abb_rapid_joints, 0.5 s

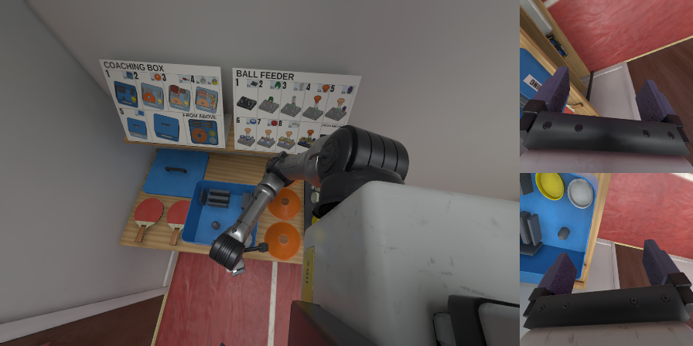R joints 15 27 -63 124 26 -104 41, 261 -80 1117, 0 1 -100, -50 87 0, 94. L joints 6 48 -50 131 33 -93 31, 258 219 1117, 0 0 -100, 50 87 0, 94. Torso joints 708. Base. Head -80 64. Camera 170 -61 1836, 7 -43 -90, -99 -17 0
T_ROB_R: MoveAbsJ [14.6,27.0,-63.0,124.1,26.1,-104.4,40.7], vmax, fine, tool0;
T_ROB_R: g_MoveTo 94.0;
T_ROB_L: MoveAbsJ [5.6,48.0,-50.4,130.6,33.2,-92.7,31.1], vmax, fine, tool0;
T_ROB_L: g_MoveTo 94.0;
Set_torso [708.3];
Set_base [0.0,0.0,0.0];
Set_head [-80.2,64.0];

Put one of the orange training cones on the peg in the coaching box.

T_ROB_R: MoveAbsJ [14.7,27.2,-63.0,124.2,26.1,-104.4,40.7], vmax, fine, tool0;
T_ROB_L: MoveAbsJ [5.7,47.8,-50.4,130.5,33.1,-92.8,31.1], vmax, fine, tool0;
Set_base [30.2,2.3,-11.6];
